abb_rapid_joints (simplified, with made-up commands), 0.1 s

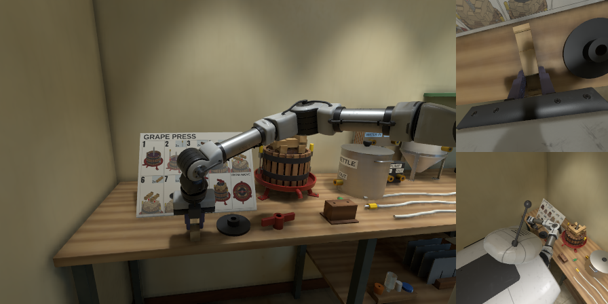R joints -29 89 -106 84 -106 81 115, 507 540 31, 31 2 -95, 4 -100 -1, 27. Torso joints 678. Base. Camera -55 523 407, 96 -14 -26, -14 -99 1
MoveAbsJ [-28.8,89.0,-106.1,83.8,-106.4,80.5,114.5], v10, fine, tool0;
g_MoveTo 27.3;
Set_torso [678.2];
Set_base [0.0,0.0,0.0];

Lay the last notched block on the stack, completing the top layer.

MoveAbsJ [-28.3,90.3,-105.1,84.8,-105.4,81.6,114.4], v60, fine, tool0;
g_MoveTo 1.0;
